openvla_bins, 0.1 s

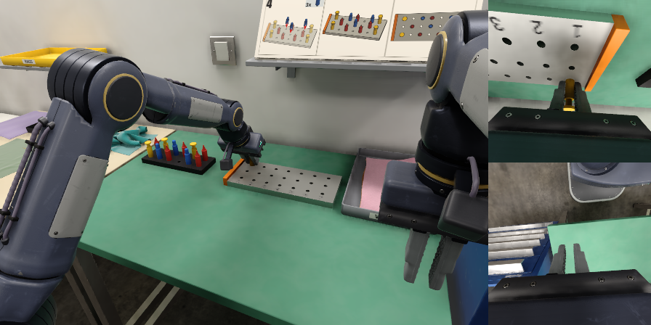R 196 120 329, 6 87 49, -90 -16 40, 13. L 22 -8 856, 30 44 85, -90 -16 40, 15. Base. Camera 451, -7 -87 -49

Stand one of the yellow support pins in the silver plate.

128 128 128 128 128 128 31 128 128 128 128 128 128 0 128 128 128
